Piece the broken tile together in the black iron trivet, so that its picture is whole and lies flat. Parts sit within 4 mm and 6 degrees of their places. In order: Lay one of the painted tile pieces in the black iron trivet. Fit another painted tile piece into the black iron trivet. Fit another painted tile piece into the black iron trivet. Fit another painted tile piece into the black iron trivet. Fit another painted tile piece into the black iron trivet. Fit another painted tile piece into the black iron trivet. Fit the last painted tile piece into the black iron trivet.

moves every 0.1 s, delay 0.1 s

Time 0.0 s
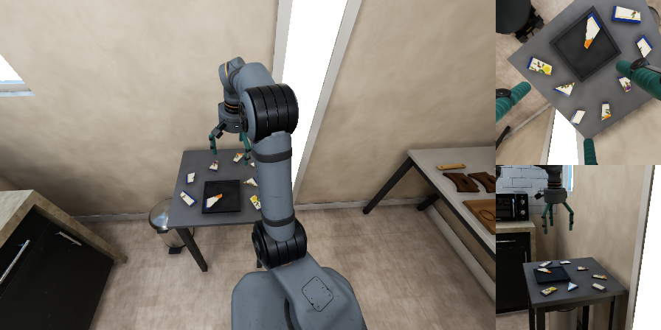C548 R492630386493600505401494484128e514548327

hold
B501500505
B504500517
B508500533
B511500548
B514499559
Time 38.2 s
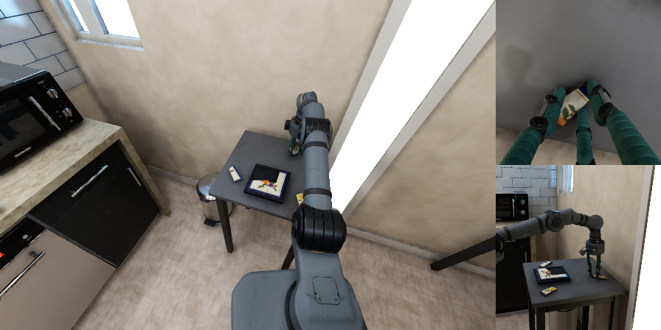C548 R566677437501600508424506435037e558596373

hold
hold
R500493500
R500484500501501500500
R499476499502502500500
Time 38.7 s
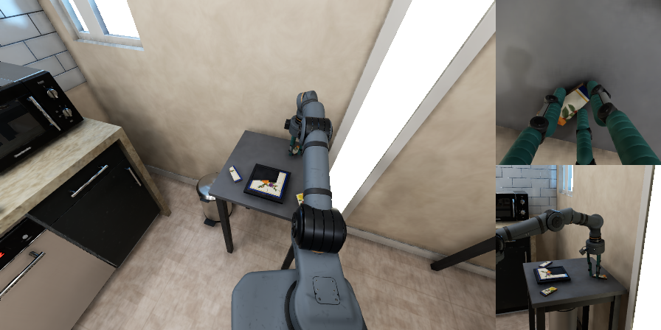C548 R566675437501600508424506436037e557595373

R498474498503504500500
R493477495507512501500e486460482
R488481491510522502500
R482485486513533505500
R479488482513539509500
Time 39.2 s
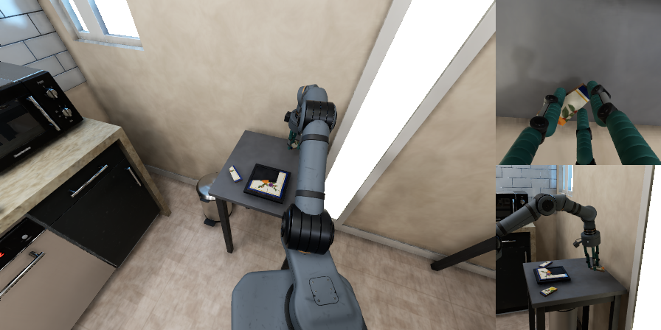C548 R562663434502598521410511458037e552577365

R479492480510542512500
R478495480506542514500
R478498480503542516500
R478499480501541516500
R478500480500541516500
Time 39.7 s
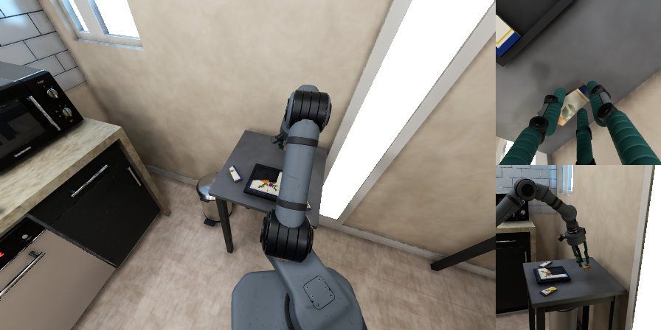C548 R550660424501594535407488534037e539562349

R477501480499542517500
R477501480499542517500
R477501480498541516500
R477504479495542515500
R478508479491542513500
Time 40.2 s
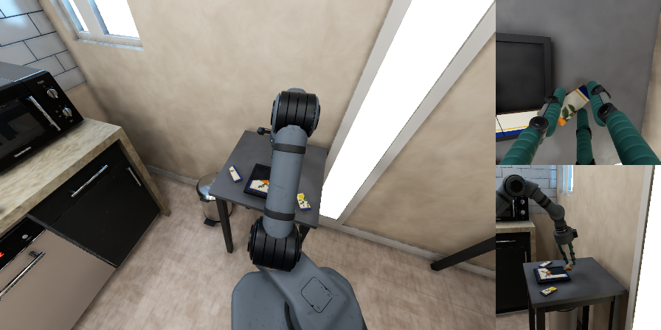C548 R538660413498594533465469588037e530558341

R480514481485540509500
R482518482480537506500
R487516486478527501500
R493511490480517498500
R497506495487508498500
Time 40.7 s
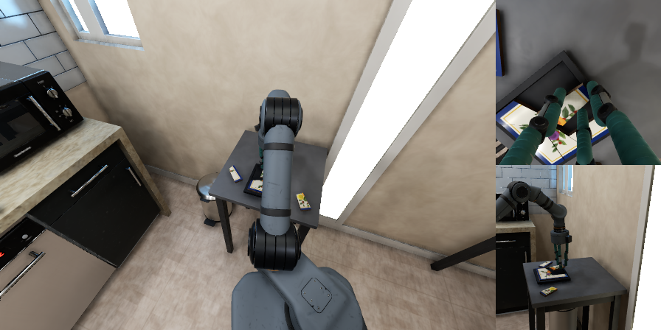C548 R529667404502600502527498596037e524565348

R499504497493502499500
hold
hold
hold
R500501500
R500503500500501501500
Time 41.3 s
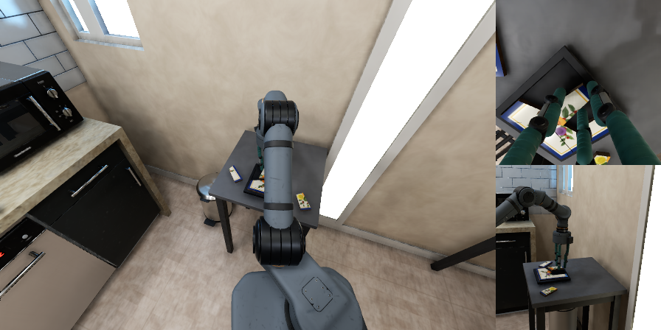C548 R528669403504600492531506595037e524571355

R500504500
R500505500
R500506500
R500506500
R500504500
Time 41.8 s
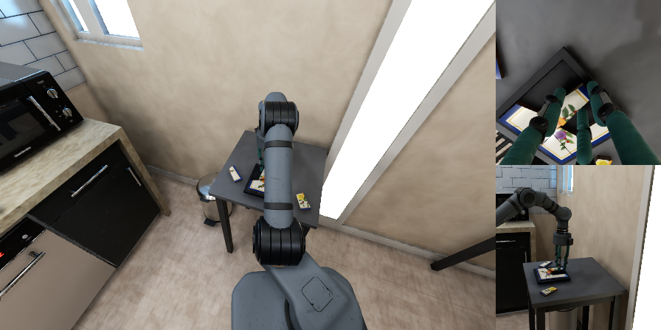C548 R528671403503600492532507594037e525572356

hold
hold
R500500500
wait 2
R500500500500500500510
R500500500500500500506
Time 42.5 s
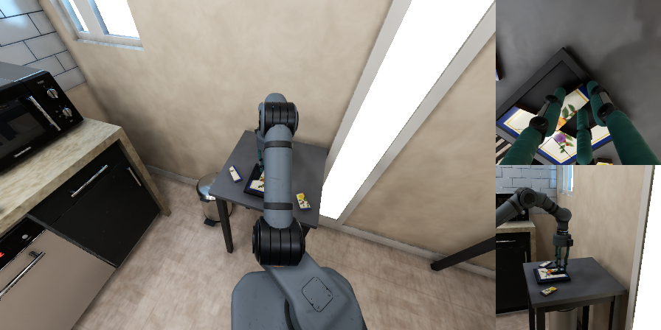C548 R528672403503600492532507594037e525573356

hold
hold
hold
hold
R500495500
R499490500501500500512
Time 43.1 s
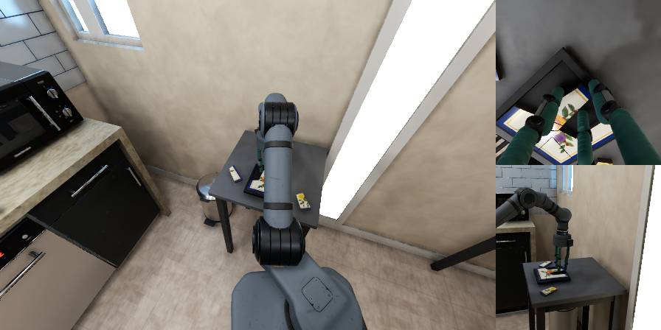C548 R528672403503600492532507594043e525573356

R496486500505501501500
R491486499510502502500
R480487497515504504500
R467489495517507505500
R458491492514510506500
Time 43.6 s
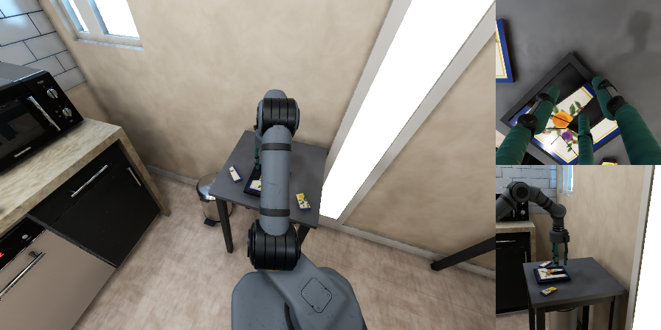C548 R524666402499600506535495593055e521564346

R453495491508511506500
R452502490499511504500
R455509490492510501500
R464514492488507498500
R476515493487505497500
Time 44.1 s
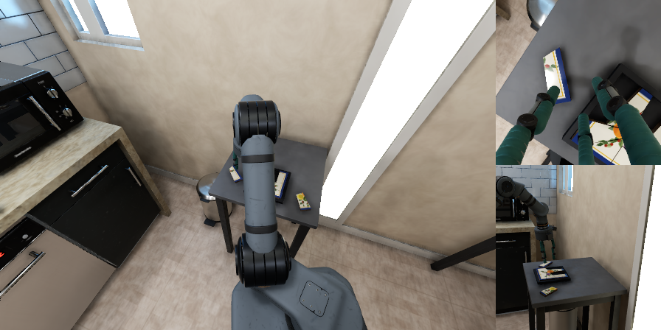C548 R500665398495599515553490584055e508561337

R489512496490503497500
R497508498494501498500
R499504499
R500501500499500500500
hold
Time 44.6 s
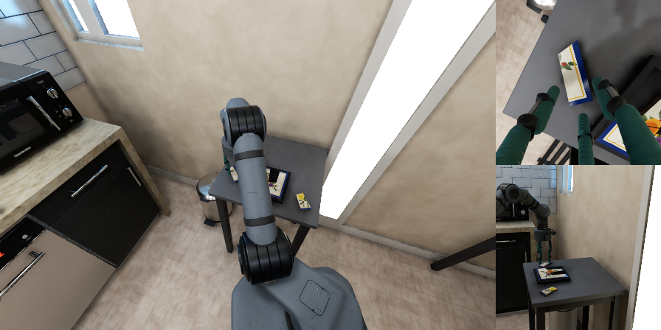C548 R493671395500600500557500582055e503569344

hold
R500506500
R500511499
R500513499
R500511500
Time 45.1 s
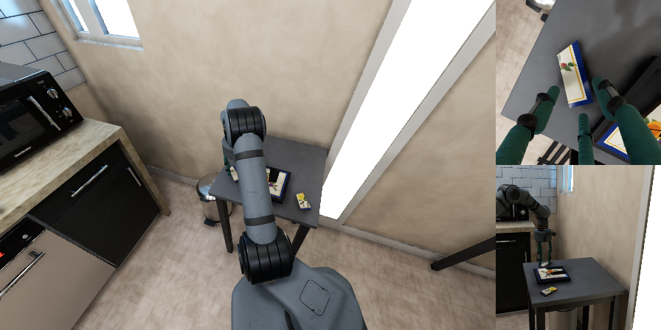C548 R493673395500600499557501582055e503570346

R500506501
R500503500501500500484
hold
R500500500
hold
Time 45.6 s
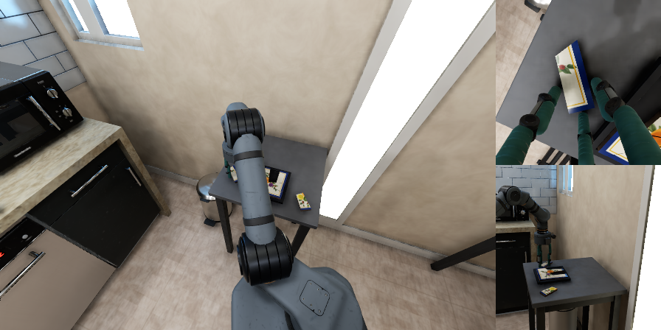C548 R493676395500600500557500582048e503571346

hold
R500492500
R500484500500500500493
R501477501502499501504
R502474501504496502500
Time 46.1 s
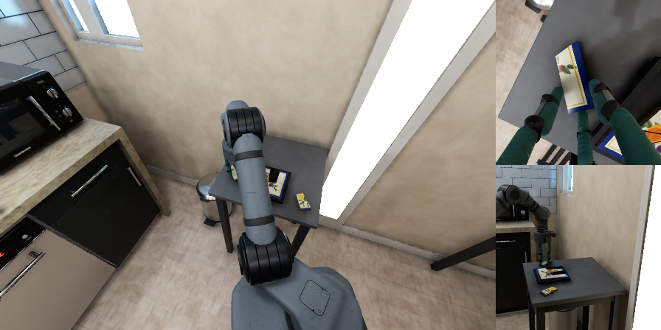C548 R493673395500600500557500582044e503570345

R505475503509487503500e506481477
R508479505514476503500
R512484506518467500500
R516487508519461496500
R518491508516458492500
